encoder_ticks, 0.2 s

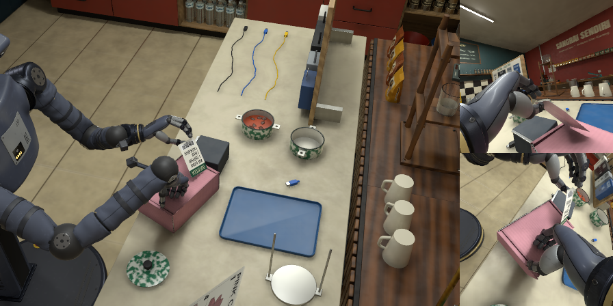R joints 72 20 -53 73 84 -93 -31, 576 -67 101, -14 -14 -98, 17 97 -17, 35, tips 15 21 124, 21 73 125, 5 70 125, -13 73 121, -28 75 109. L joints 25 13 -34 119 -44 -65 72, 611 125 180, 89 -5 -46, -44 -42 -79, 15, tips 15 -32 124, 21 -61 125, 4 -62 126, -12 -62 121, -28 -64 109. Torso joints 633. Base. Camera 834 -1073 1280, -5 72 -69, 100 9 3
2870,2280,1440,2884,3007,993,1699,35,15,21,124,21,73,125,5,70,125,-13,73,121,-28,75,109,2335,2195,1658,3407,1542,1308,2870,15,15,-32,124,21,-61,125,4,-62,126,-12,-62,121,-28,-64,109,633,0,0,2048

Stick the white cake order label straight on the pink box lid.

2866,2279,1437,2880,3009,989,1698,40,15,21,124,21,72,125,5,80,128,-13,72,121,-28,75,109,2335,2195,1658,3406,1543,1309,2870,15,15,-31,124,21,-61,125,4,-62,125,-12,-62,121,-28,-64,109,632,0,0,2048
